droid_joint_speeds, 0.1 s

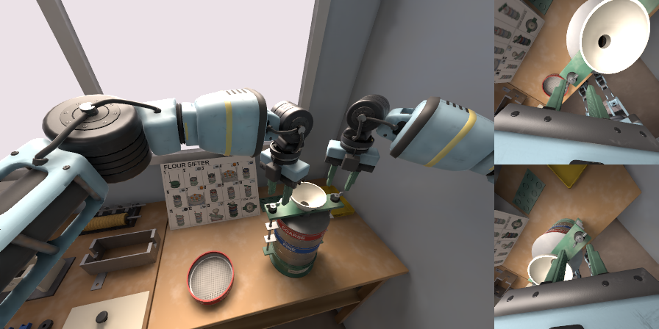R joints 105 45 -87 93 -85 97 -109, 490 -263 360, 1 0 -100, -40 -92 -1, 38. L joints 115 -4 -101 71 -70 85 22, 446 -82 356, -1 1 -100, -76 -64 0, 38. Torso joints 513. Base. Camera 106 1 695, 82 1 -57, 1 -100 0

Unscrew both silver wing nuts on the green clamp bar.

[-0.10, 0.01, -0.04, -0.01, -0.08, -0.10, 0.49, 0.66, -0.07, 0.04, -0.05, 0.08, -0.06, -0.08, 0.02, 0.65, 0.000, 0.000, 0.000, 0.00]
